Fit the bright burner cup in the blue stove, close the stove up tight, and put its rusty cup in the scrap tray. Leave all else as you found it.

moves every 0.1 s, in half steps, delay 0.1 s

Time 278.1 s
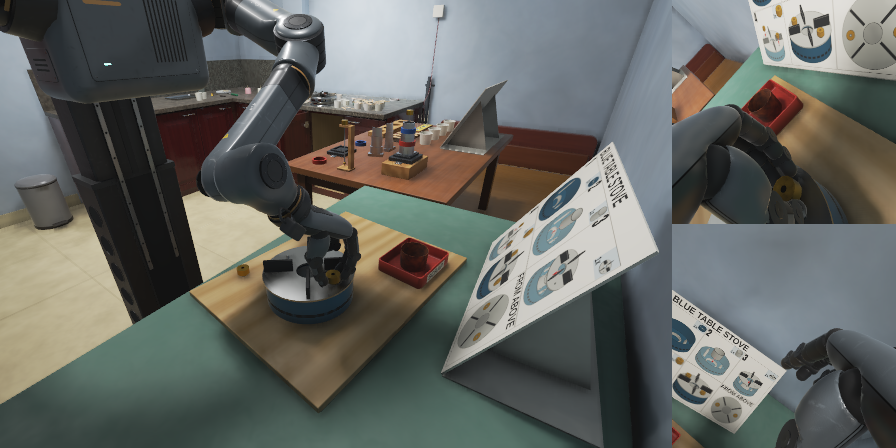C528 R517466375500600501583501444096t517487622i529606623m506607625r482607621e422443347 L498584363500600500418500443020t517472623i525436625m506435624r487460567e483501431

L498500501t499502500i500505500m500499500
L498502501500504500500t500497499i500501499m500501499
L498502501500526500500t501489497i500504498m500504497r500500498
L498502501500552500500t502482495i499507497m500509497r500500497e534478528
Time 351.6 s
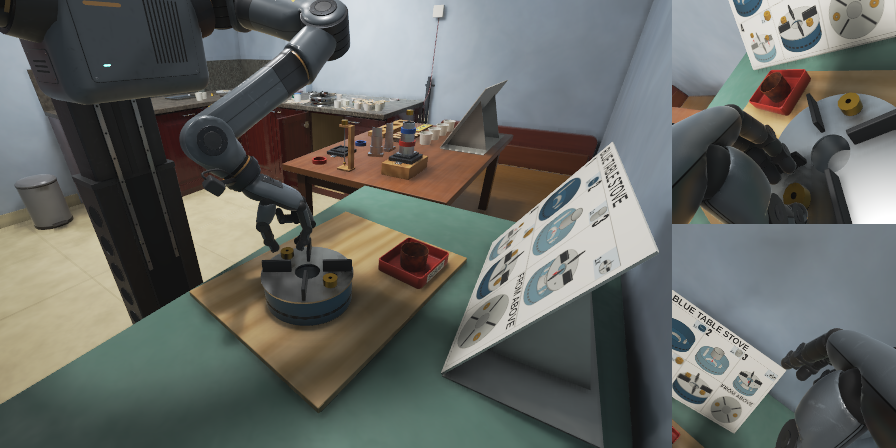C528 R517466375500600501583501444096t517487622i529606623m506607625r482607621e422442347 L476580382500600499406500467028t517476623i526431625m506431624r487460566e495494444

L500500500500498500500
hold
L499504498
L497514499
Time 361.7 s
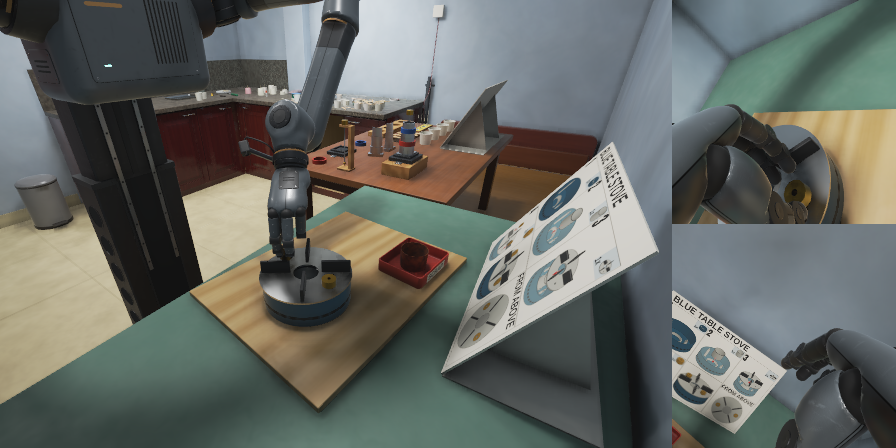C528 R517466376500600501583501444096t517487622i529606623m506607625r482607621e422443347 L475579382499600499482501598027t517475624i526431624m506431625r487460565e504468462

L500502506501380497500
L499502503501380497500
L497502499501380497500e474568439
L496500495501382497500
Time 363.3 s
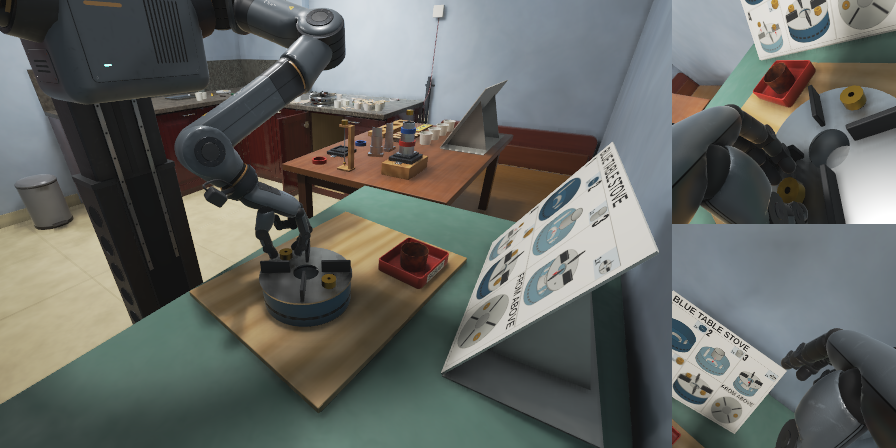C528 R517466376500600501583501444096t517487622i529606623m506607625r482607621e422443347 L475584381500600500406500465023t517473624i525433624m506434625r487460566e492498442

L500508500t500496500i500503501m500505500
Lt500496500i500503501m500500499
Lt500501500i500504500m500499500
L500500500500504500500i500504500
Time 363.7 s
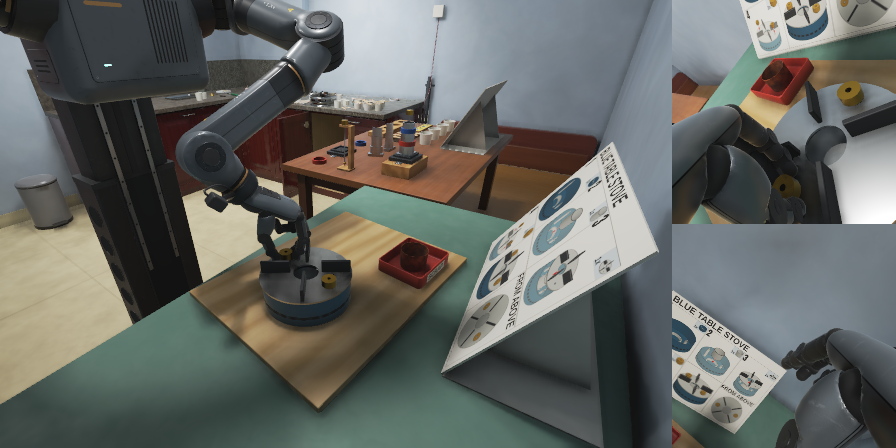C528 R517466376500600501583501444096t517487622i529606623m506607625r482607621e422443347 L475585381500600500406500465018t517471624i525436625m506435625r487460566e492499442

L500500500500524500500t500493498i500504499m500505499e508482504
L500500500500552500500t501486496i499507497m500508497r500500497
L500500500500584500500t502480494i499511496m500510496e528450526
L502502499501608502500
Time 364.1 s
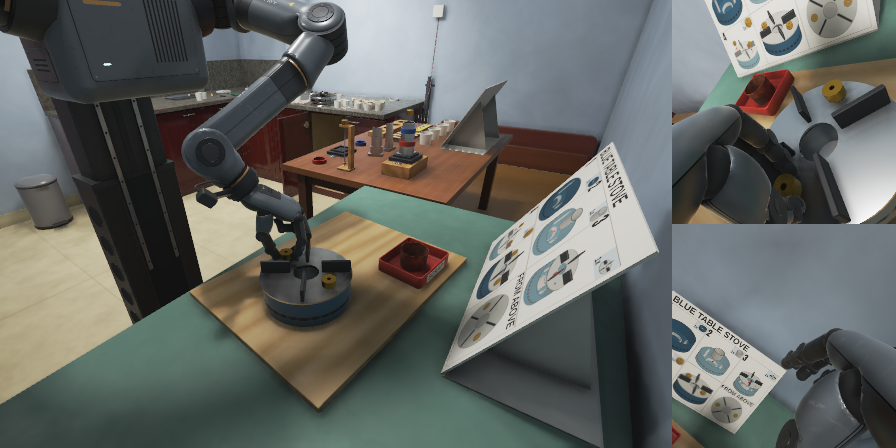C528 R517466376500600501583501444096t517487622i529606623m506607625r482607621e422442347 L475584382501600500400501499014t519468623i525436625m506439624r487459564e496493445

L504502499501620504500t500483494i499513496m500507497r500500497e537428548
L504502499501624504500t498484494m500505497
L502504499501622504500t496484494r500500497e527440558
L501502502502622506500r500500497
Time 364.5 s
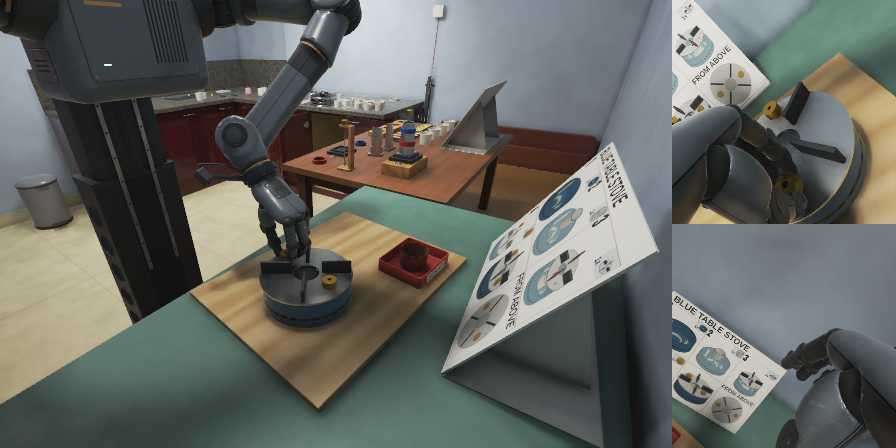C528 R517466376500600501583501444096t517487622i529606623m506607625r482607621e422443347 L475585382502600500436502577014t519468623i525436625m506439624r487459561e502479455

L499502504502622506500e518460555
L500502506501622504500i499511496r500499497
L500502506501622502500
L498504507503624503500
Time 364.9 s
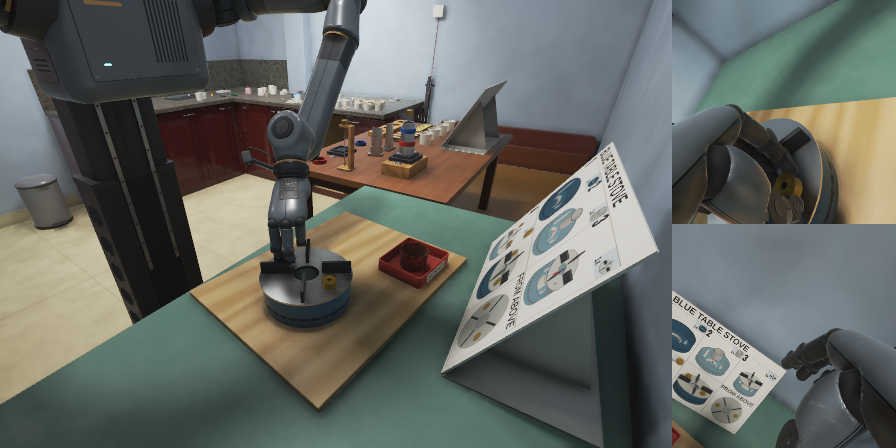C528 R517466376500600501583501444096t517487622i529606623m506607625r482607621e422442347 L475584382501600498519501598013t518467623i525434625m506440624r487459558e505476465

L498506505505624502500i499515495r500499499
L498506505504620501500
L498504505504598501500t499486495m500508496r500499499
L498502505504570501500t501489497i499511497m500507497
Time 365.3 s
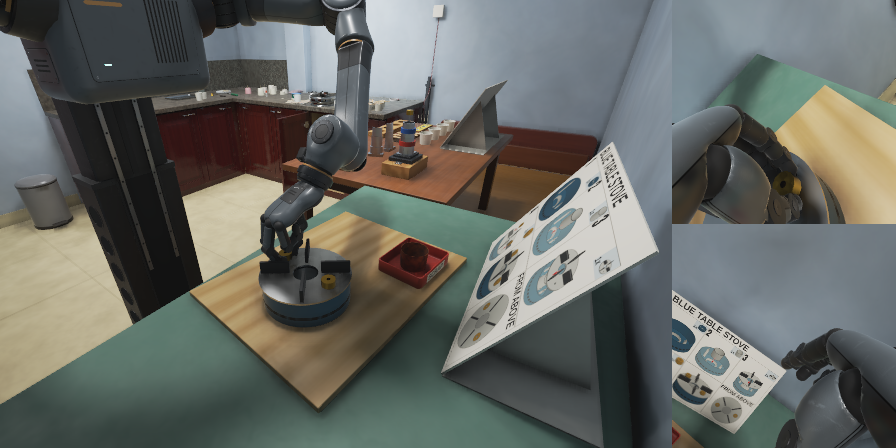C528 R517466375500600501582501443096t517487622i529606623m506607625r482607621e422443347 L476584382500600498581501558014t516467622i525435625m506437624r487458557e504482463

L499502504504540501500t502495499i500502500m500502500
L500502506t502499500i500497501m500499501r500501501
R502498506 Lt502500499i500497500m500498500
Lt502501500i500497500m500498500
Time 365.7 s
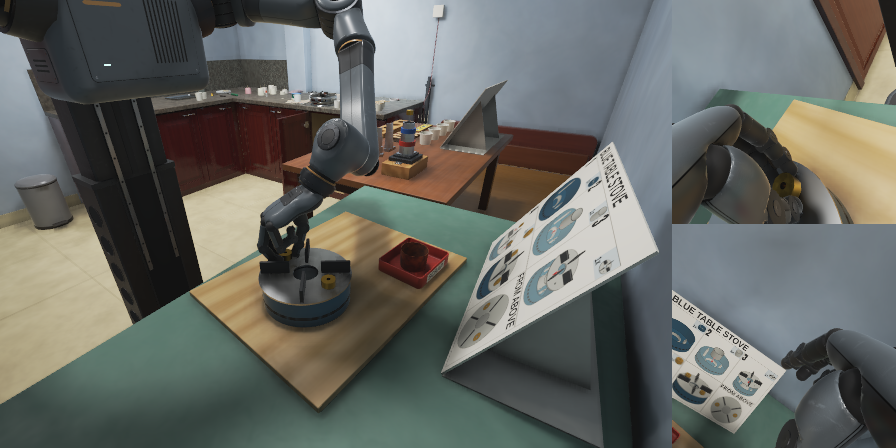C528 R517466375500600501582501443096t517487622i529606623m506607625r482607621e422443347 L476584382500600500593500537017t515469623i525434625m506436625r487458557e502484456

R499500503 Lt501502500i500497500m500498500
R498500501 Lt501503500i500495500m500497500
hold
Li500496500
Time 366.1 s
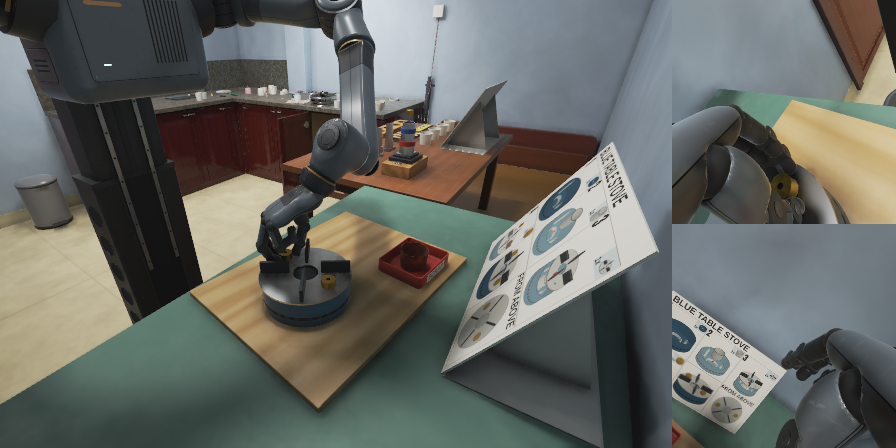C528 R517466376500600501583501444096t517487622i529606623m506607625r482607621e422443347 L475584383500600500593500537023t517471623i526431625m506432625r487458557e502484457

Li500497500
L500498500500496500500i500497500
L500492500500478500500
L499484498499454498500i500499500m500501499
L500480500499426498500i500502500
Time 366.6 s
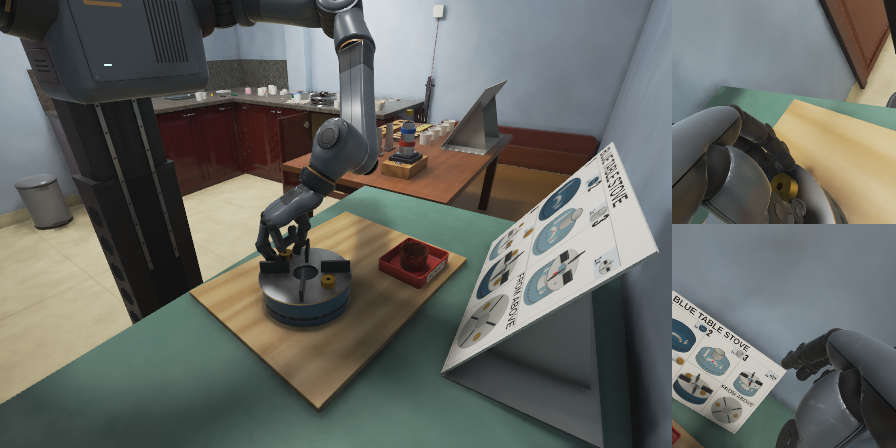C528 R517466376500600501583501444096t517487622i529606623m506607625r482607621e422443347 L475584383500600500590500543026t517472622i526427625m506431625r487458557e503483458

L498480501497406499500t500501500i500503500r500500501
L498486501498396501500t500502501i500503500m500500501r500501504
L497492497498394501500t500503501i500502500r500501505
L499498496497394499500r500501506
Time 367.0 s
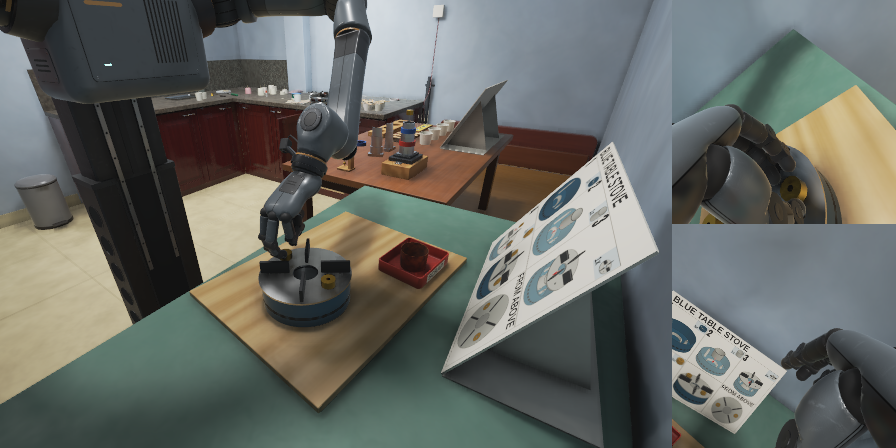C528 R517466376500600501583501444096t517487622i529606623m506607625r482607621e422443347 L475580383500600500547500588025t517473623i526429625m506431624r487459558e505474466

R499500496 L499500496499392498500i500501500r500500505
L499500496499392498500r500500504e492512467
L500500500499394498500e499550485
L499502504501394497500
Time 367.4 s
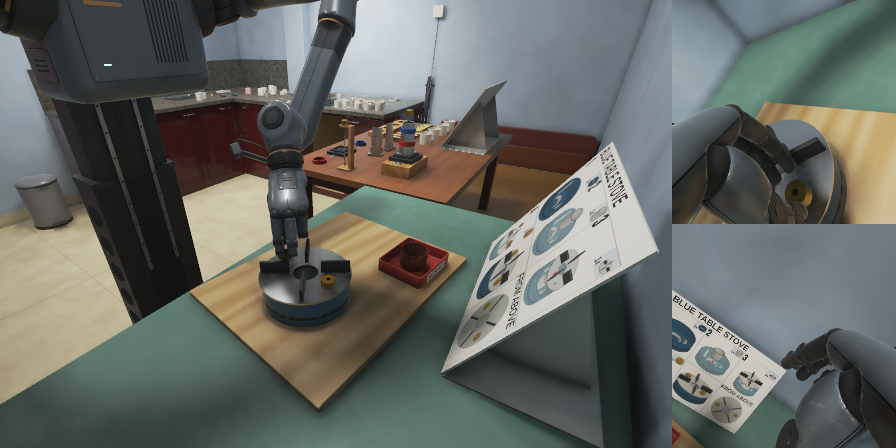C528 R517466375500600501583501444096t517487622i529606623m506607625r482607621e422443347 L475580382499600499461500592027t517475623i526431625m506431625r487460566e503473460

L498502501501394497500r500500501e486556454
L497500497501394497500
L498500494501394497500t500501500e471560442
L496500495501392497500
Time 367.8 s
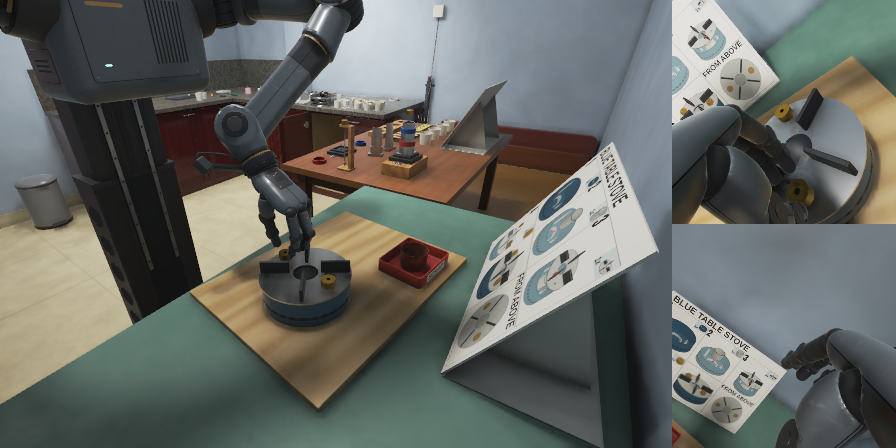C528 R517466376500600501583501444096t517487622i529606623m506607625r482607621e422443347 L475580382499600499407500537027t517475623i526431625m506431625r487460567e500485450

L496500495501396497500e466556453
L497500497502416499500
L499500498500440500500e477524470
L497502499500468500500
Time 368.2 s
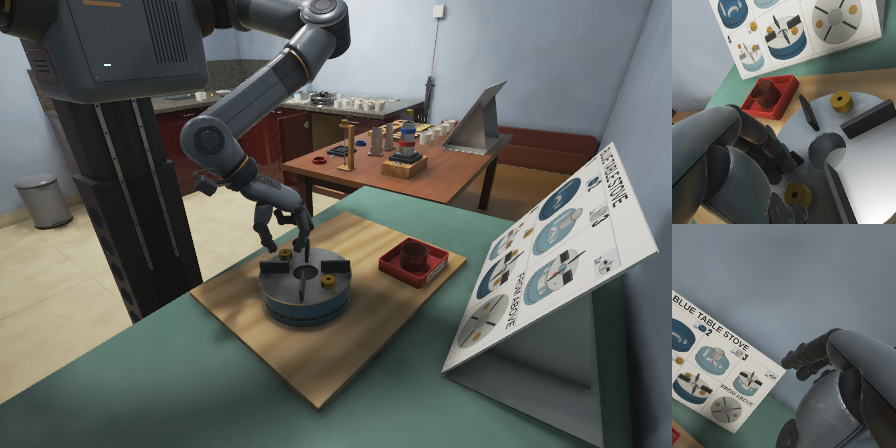C528 R517466375500600501583501444096t517487622i529606623m506607625r482607621e422442347 L475580381500600500404500471028t517476623i526431625m506431625r487460567e494494443

L499500498500488500500
hold
hold
L500512500
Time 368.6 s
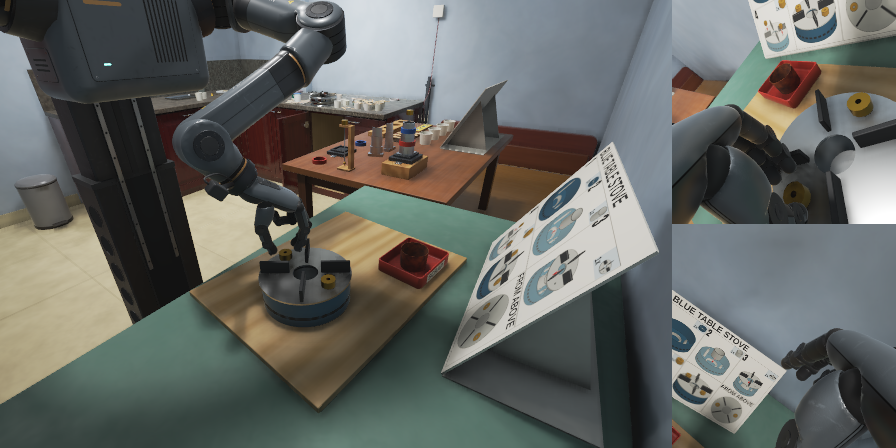C528 R517466376500600501583501444096t517487622i529606623m506607625r482607621e422442347 L475580381500600500408500461028t517476623i526431625m506431625r487460567e493495442

L499524498t500498500i500503500m500504500
L497524499t500495500i499505500m500506500
L497514499i499506500
L500508500t500496500i500505500m500506500
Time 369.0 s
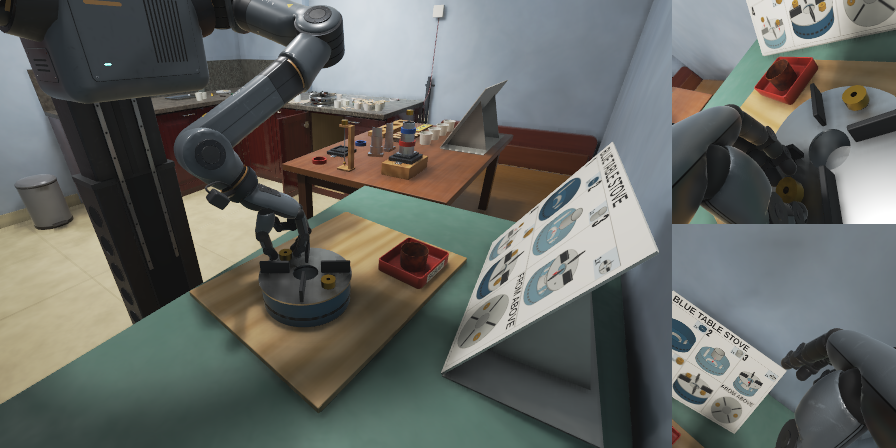C528 R517466376500600501583501444096t517487622i529606623m506607625r482607621e422442347 L475584381500600500408500461023t517474623i525434625m506434625r487460567e492497441

L500502500t500497500i500501499m500501499
Lt500497499i500502499m500503498
L500500500500504500500t501489497i500505498m500506497r500500497
L500500500500526500500t501483494i499510497m500510496e507484502
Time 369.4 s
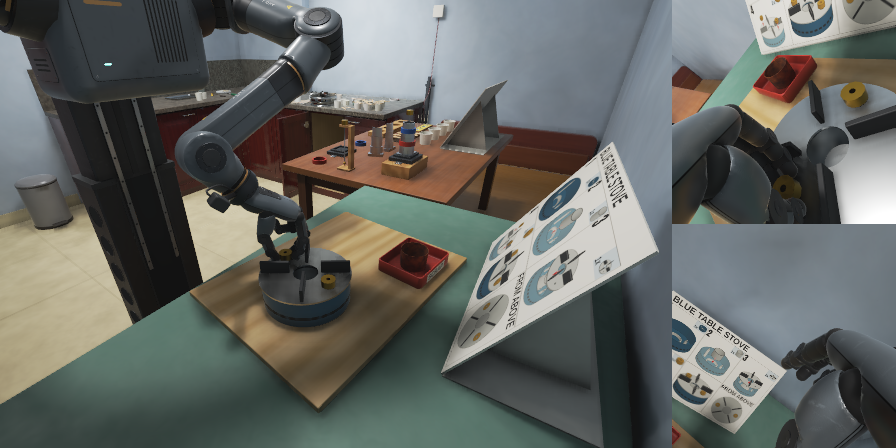C528 R517466376500600501583501444096t517487622i529606623m506607625r482607621e422442347 L475585381500600500408500462018t517471623i525436624m506437625r487460567e492497441

L500500500500552500500t502482494r500500497
L501500502500582500500r500500497e527448522
L501500502500606500500t501484495r500500497
L503502501501620502500t498484495i499511497r500500497e533434545
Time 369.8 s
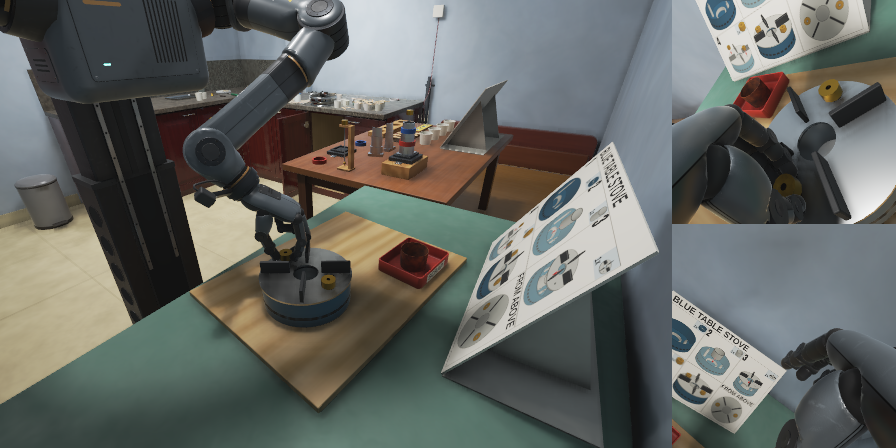C528 R517466376500600501583501444096t517487622i529606623m506607625r482607621e422443347 L475584382501600500400501506014t520468623i525436625m506440624r487459563e497488445

L502502499501624504500t497485495i499513496r500500497
L502504499502624506500e530444559
L501504502502622506500t496486495m500505497r500499497e529466575
L499502504501622504500
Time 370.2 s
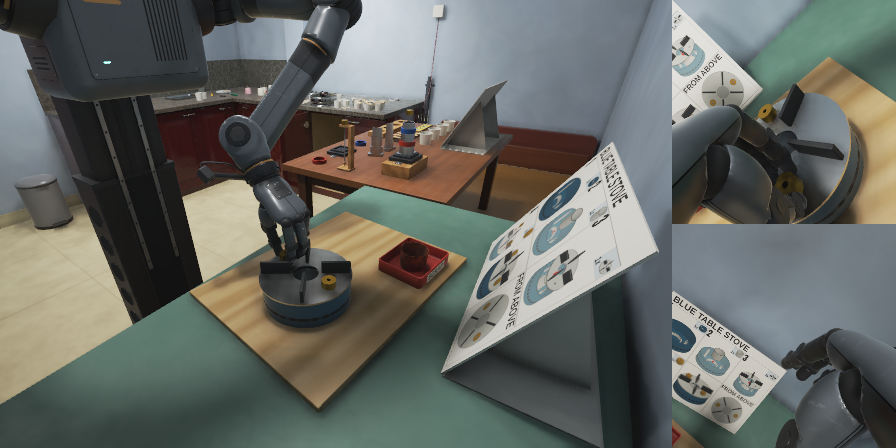C528 R517466376500600501583501444096t517487622i529606623m506607625r482607621e422442347 L475585382502600500433501574014t520468623i525436625m506440624r487459560e501478453

L500502506501624504500
L500502506501622504500i499511497m500507497r500499499
L498504507501622504500
L496504506503624503500i499514496m500504498r500499499e498538494
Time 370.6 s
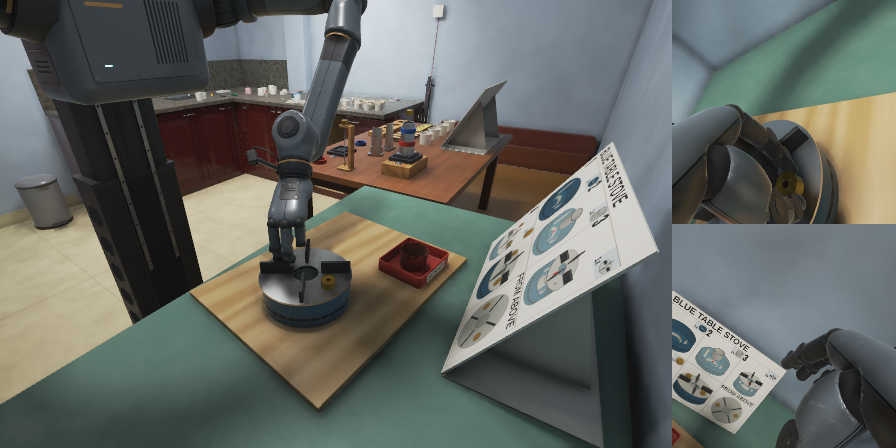C528 R517466376500600501583501444096t517487622i529606623m506607625r482607621e422443347 L476584382501600499516501599014t518468622i525434625m506441624r487458557e505476465

L494504506504620501500i499517495m500501499
L494504506504598501500i499514496m500498500
L495504508503572501500t502493498i499512497m500496502
L497504510503540501500t501499500i500504499m500497501
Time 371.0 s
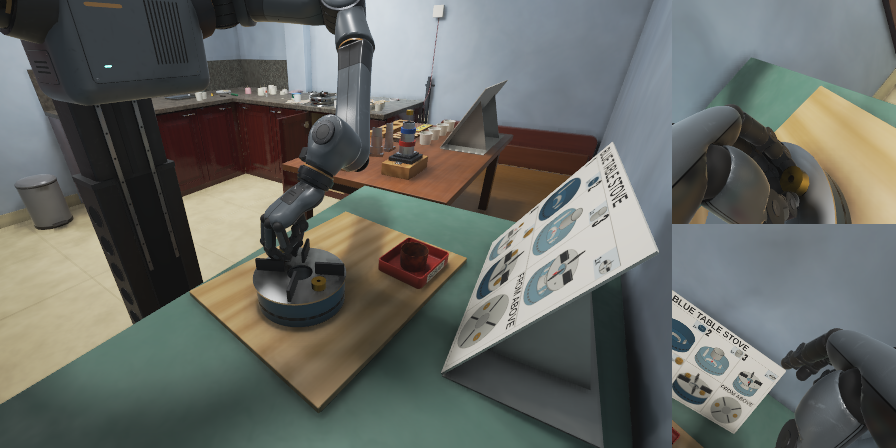C528 R517466375500600501582501443096t517487622i529606623m506607625r482607621e422443347 L476584382500600499586500550006t515463621i525432626m506449620r486457557e503483459

L499502509t500502500i500499500m500498501
R502500506 Lt500503500m500497501
Lt500503500i500500499m500498500
Lt500503500i500499499m500497500
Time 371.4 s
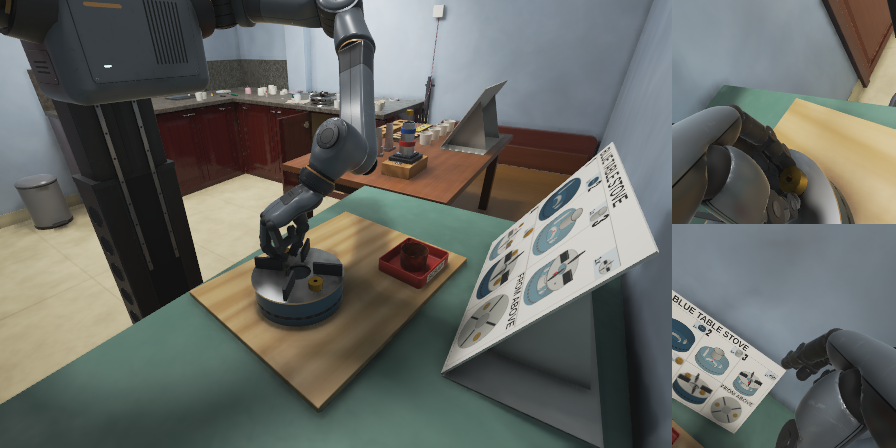C528 R517466375500600501583501444096t517487622i529606623m506607625r482607621e422443347 L475584383500600499592500540011t515466621i526429626m506446621r486457557e503483458

R497500499 Lt500504500i500497499m500495500
L498502501t500502501m500495501
Li500498500m500495501
R501498502 Lt500502501i500500501
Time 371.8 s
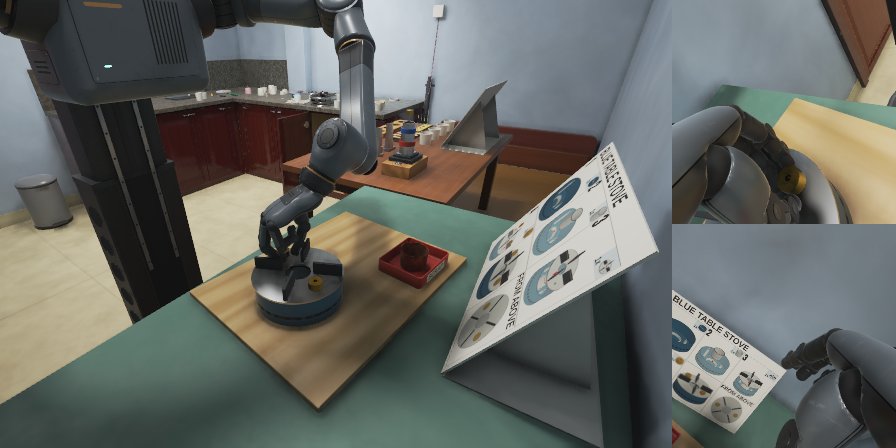C528 R517466375500600501583501444096t517487622i529606623m506607625r482607621e422443347 L475584383500600500592500540017t516468621i526427625m506442621r486457557e502483457

L500500500500496500500t500502500
L500492500500478500500
L500484500500454500500
L499480498498426501500i500501500
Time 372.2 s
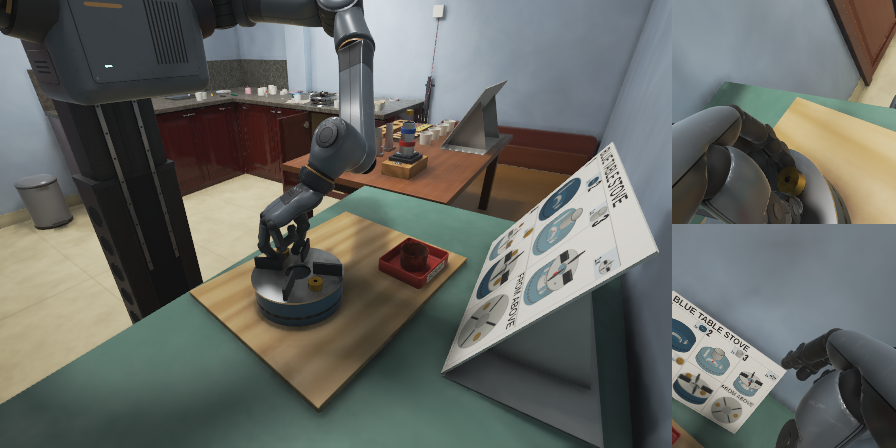C528 R517466376500600501583501444096t517487622i529606623m506607625r482607621e422443347 L475583383500600500587500550020t515470622i526427626m506439622r486457557e504481461

L499480496498404501500t500499500
L499486496500394500500
L499494496499394498500t501502501i500502500m500495502r500501504
L499498496499392498500t501504501i500503499m500494502r500502506
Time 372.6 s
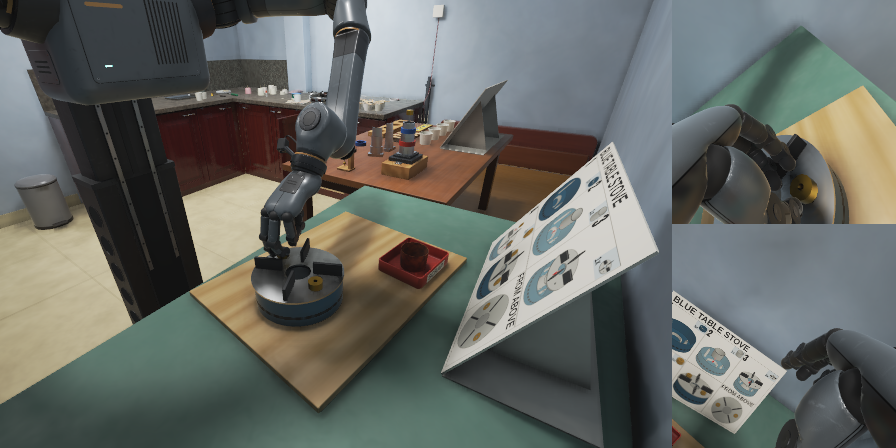C528 R517466376500600501583501444096t517487622i529606623m506607625r482607621e422443347 L475580382499600500533500594020t515470622i526427626m506439622r486457557e504471465

L498500494497392499500t501505501m500494502r500502507e491486463
L499502498499392498500m500496501r500501505e494524470
L500502500501396497500r500500504e498550477
L499502503501416497500r500500502
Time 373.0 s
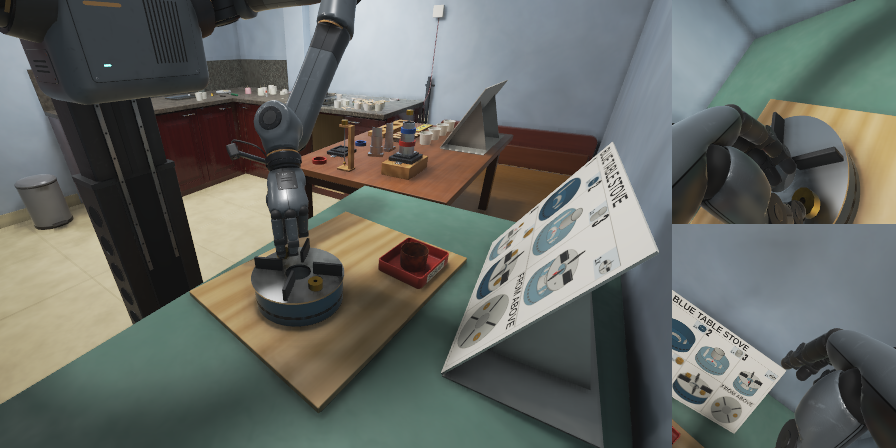C528 R517466376500600501583501444096t517487622i529606623m506607625r482607621e422442347 L475580381499600499456500590026t516474623i526431625m506432624r487460564e503474459

L498502501501438497500
L498504501501466497500t500501501r500500501
hold
L503502503
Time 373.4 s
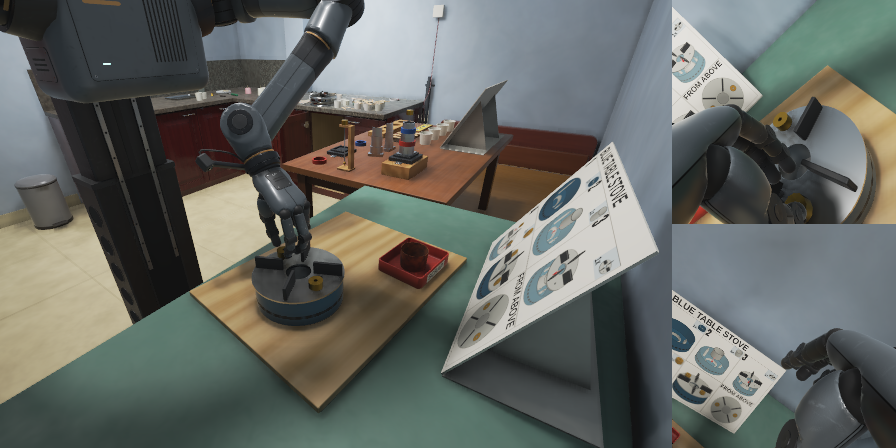C528 R517466375500600501582501443096t517487622i529606623m506607625r482607621e422442347 L475580381500600500426500567028t516475623i526431625m506430625r487460566e502479456

Lm500502500
L501502504
R501500502 L498504513
L494508519
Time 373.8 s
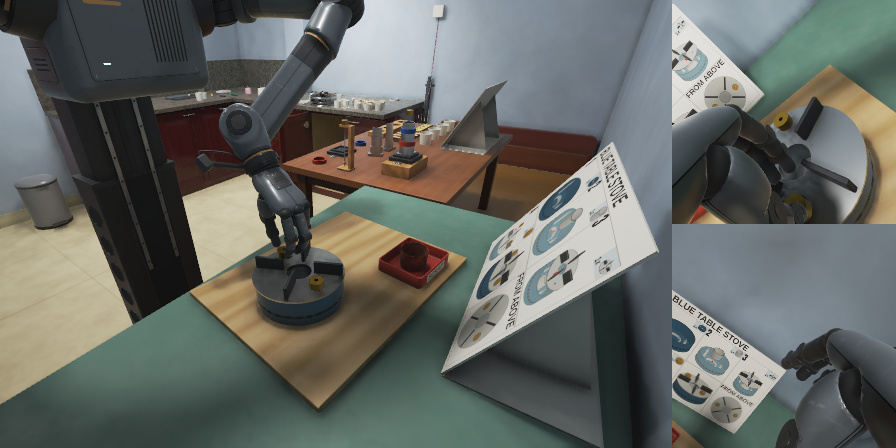C528 R517466375500600501583501443096t517487622i529606623m506607625r482607621e422442347 L475580381500600500426500567029t516476624i526431625m506430625r487459566e502479455

L494514513e500506500
L495520504t501496500i500503500m500503500e497510492
L498522501t501496499i500502500m500501500
R499500496 L498524501t501489497i500505499m500504499r500500498
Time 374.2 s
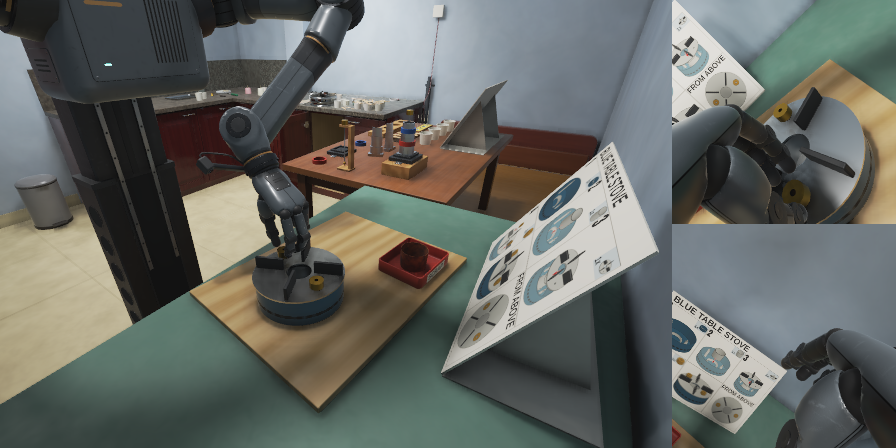C528 R517466376500600501583501444096t517487622i529606623m506607625r482607621e422443347 L474581384501600499426501567026t516475624i526431625m506433624r487459566e502480456

Lt502482495i499508498m500508498r500500497
L497524503t501489497i500505498m500505499
Lt501497500i500499500m500500501r500500497
Li500499500
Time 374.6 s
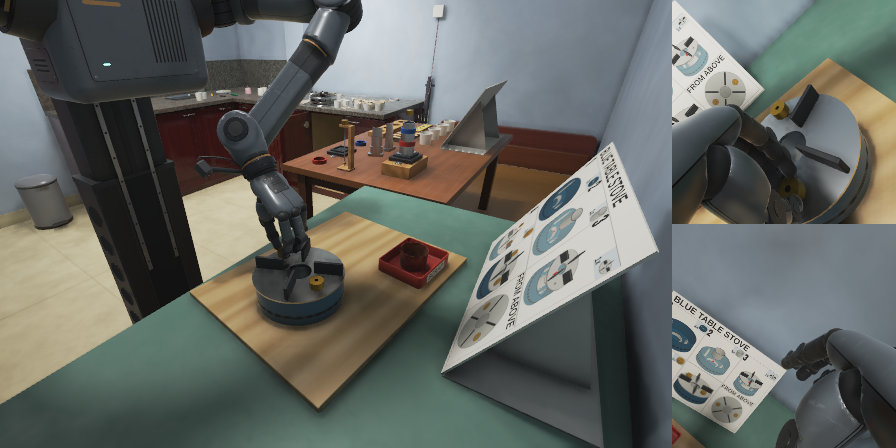C528 R516466376500600501583500444096t517487622i529606623m506607625r482607621e422443347 L473583384502600499426502567015t516468622i525436623m506438623r487459563e502481456

Lt501496499i500501500
Lt501493499
L503514501501512504500t501492498i500502500m500499501
L504514501501528504500
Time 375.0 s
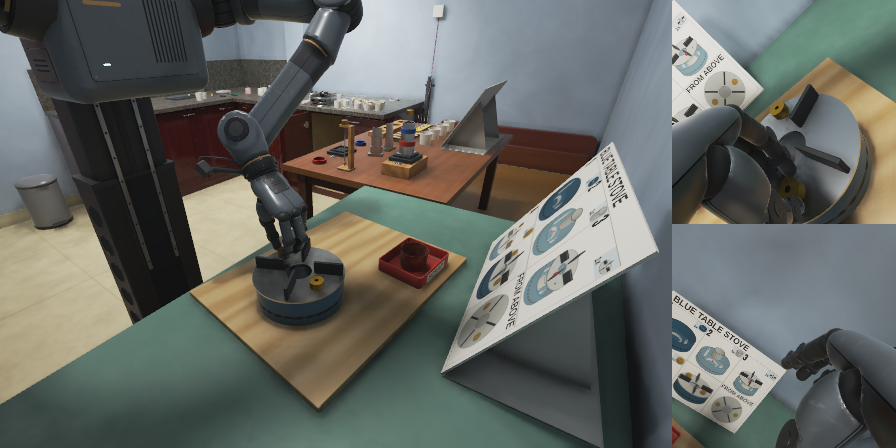C528 R516466376500600501583501444096t517487622i529606623m506607625r482607621e422443347 L473583384502600499426502567016t517469623i525435624m506438623r487459562e502481455

L504514499503546503500t501491497i500503499m500501500e506482517
L504514499503558503500t500490497i500504499r500499499e506476517
L502512499503554503500t498489497i500505499e507482519
L502510499501540502500e504498524
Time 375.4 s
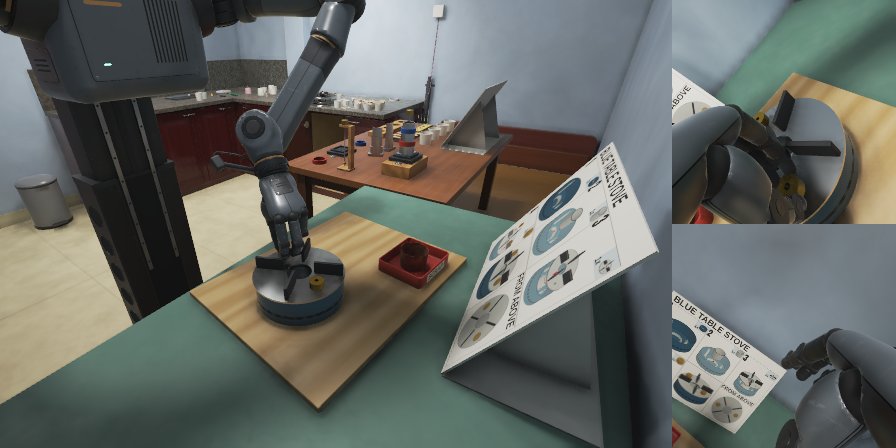C528 R517466376500600501583501444096t517487622i529606623m506607625r482607621e422443347 L474584384501600500456501590016t520469622i525435624m506438622r487459561e504476460

L502508499501524502500t496487496i500506499m500502500r500500499e505506519
Le503512509
Lt496486495i500507498m500504499r500500499
L502508499
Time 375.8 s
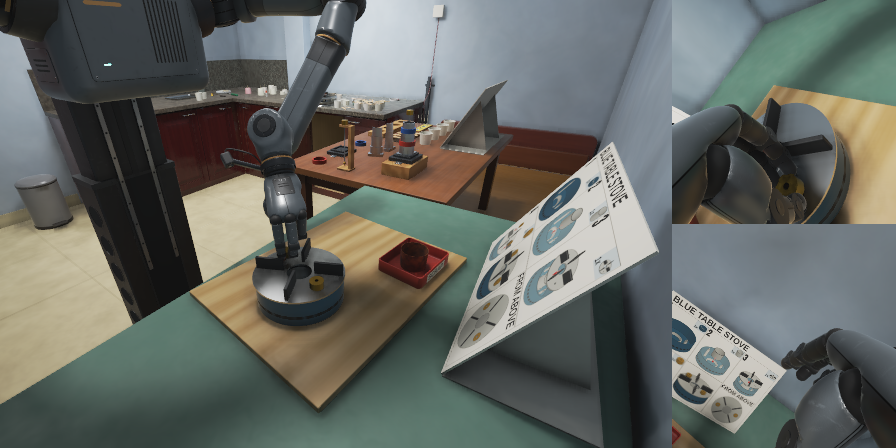C528 R517466376500600501583501444096t517487622i529606623m506607625r482607621e422443347 L474584384500600500465500594015t519468622i525435624m506437623r487459560e504476463

L502508499500504500500t497484495i500508498m500506498r500499499
L504508499500516500500
L504508499502530499500t497482494m500507497r500500499
L504508499502538499500i499509497m500508497r500500499
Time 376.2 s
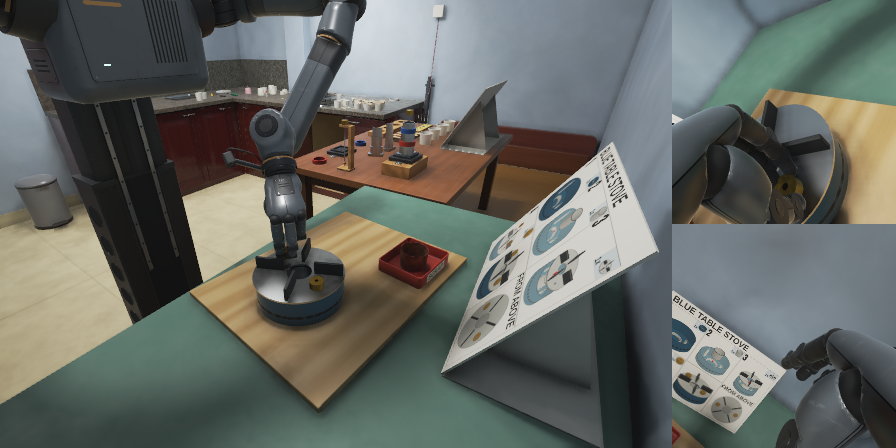C528 R517466376500600501583501444096t517487622i529606623m506607625r482607621e422443347 L474584384500600500475500597015t519468622i525435624m506437623r487458559e504476464

L504508499501538502500t496481493
L504508499501526502500t496480493i499510497r500500499
Lt496479492m500509497r500500499
Lt496478492i499511497
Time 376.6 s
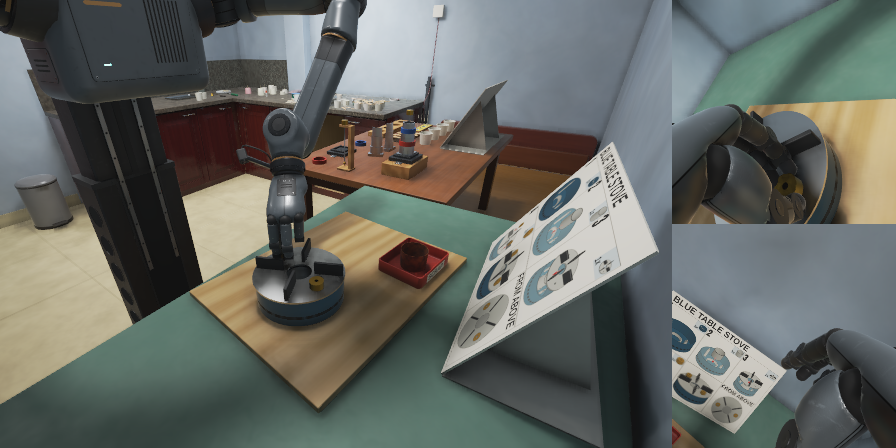C528 R517466376500600501583501444096t517487622i529606623m506607625r482607621e422443347 L474584384500600500492500600015t518468622i525435624m506438623r487458558e505475465

Lt501478491i499512496r500499499
Lt502483494i499509497m500506498
Lt501494498i500503499m500502499r500500499
Lt500501500i500499500m500499500r500501501
Lt500501500i500498500m500498500r500501501
Lt500501500i500498500m500498500
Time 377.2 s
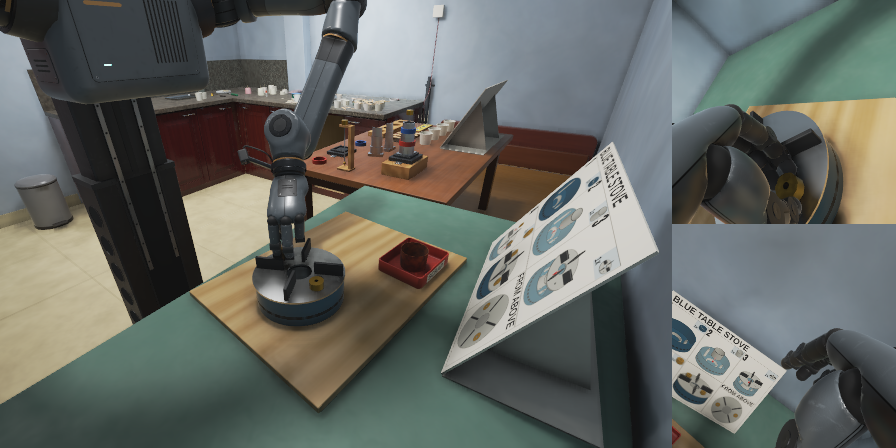C528 R517466376500600501583501444096t517487622i529606623m506607625r482607621e422443347 L474584384500600500492500600017t514470622i525434624m506437623r487458558e505476466

Lt500502500i500498500m500498500
Lm500498500
Li500497500
hold
Li500497501
hold
